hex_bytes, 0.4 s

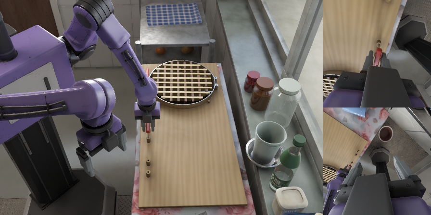R -146 683 475, 0 100 0, -69 0 -73, 94. L -62 1001 839, 0 100 0, -100 0 -2, 24. Base. Camera 1074, -1 73 69, 100 1 0

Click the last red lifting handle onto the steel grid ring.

8008008008008008000008008018017FB8017E5FFF800800800
